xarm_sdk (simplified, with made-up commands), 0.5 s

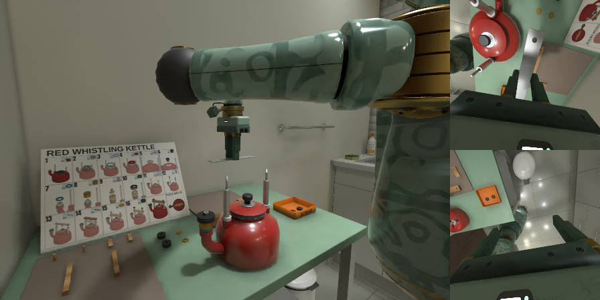R 381 -297 410, 3 1 -100, -1 -100 -1, 110. L 477 208 242, 0 0 -100, 100 2 0, 25. Base. Camera -42 570 345, 83 -54 -13, -54 -84 0
right.set_servo_cartesian([381.4, -297.3, 410.1, -179.6, -1.5, -0.4])
right.set_gripper_position(850)
left.set_servo_cartesian([476.5, 208.2, 242.1, 179.8, 0.0, 91.2])
left.set_gripper_position(197)
base.move(0.0, 0.0, 0.0)

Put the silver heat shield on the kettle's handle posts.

right.set_servo_cartesian([381.0, -296.8, 410.4, -179.7, -1.5, -0.4])
left.set_servo_cartesian([384.0, 238.1, 248.4, 180.6, 0.0, 91.9])
left.set_gripper_position(168)
